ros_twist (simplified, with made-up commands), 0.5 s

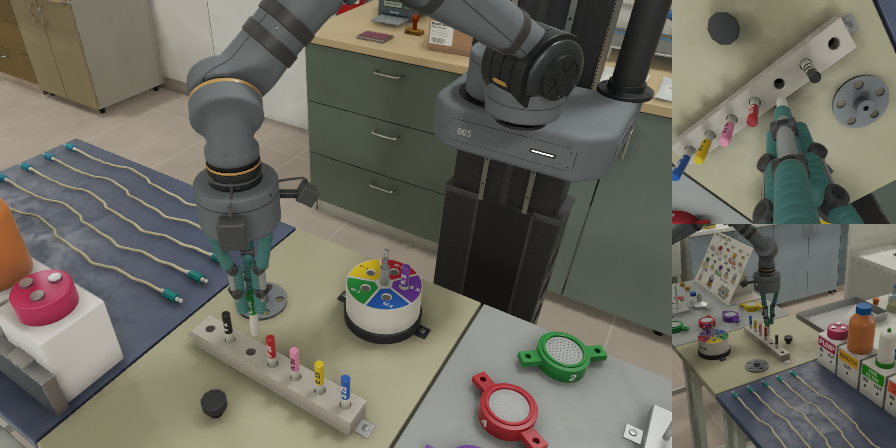R 573 -141 129, 1 0 -100, 12 -99 0, 12. Camera 952 271 657, -66 -47 -59, -57 82 -1

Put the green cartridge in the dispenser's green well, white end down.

twist: {linear: {x: -0.178, y: 0.091, z: 0.064}, angular: {x: 0.00, y: 0.01, z: -0.03}}
gripper: {position: 0.007}
